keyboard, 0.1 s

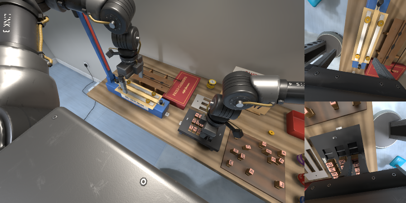R 235 539 229, 0 100 0, -53 0 -85, 19. L -88 412 422, 0 100 0, 53 0 85, 110. Base. Camera 621, 0 80 60, 100 0 0

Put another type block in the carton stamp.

R> f2 x19
